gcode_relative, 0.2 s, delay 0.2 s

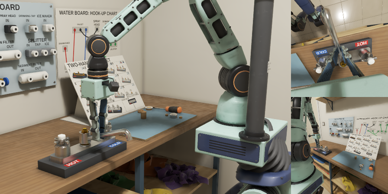R 355 335 100, 1 -1 -100, -4 100 -1, 16. Base. Camera -403 1182 467, 55 -81 -21, -82 -57 1

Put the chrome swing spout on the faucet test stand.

G91 G1 X0.4 Y0.4 Z-4.3 A0.0 B0.0 C0.0 S0.0
